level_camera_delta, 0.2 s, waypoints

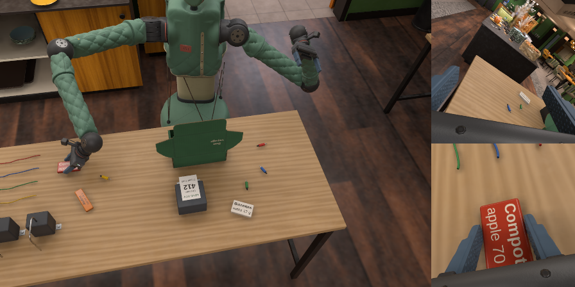R -616 1405 868, -68 72 -11, -16 0 99, 55. L 472 1121 1250, 13 10 -99, -89 -43 -16, 110. Base. Camera 1423, 3 81 58, 100 -4 0

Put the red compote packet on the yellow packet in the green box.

R512469503500500501498 L501500500500500500500 B500501500
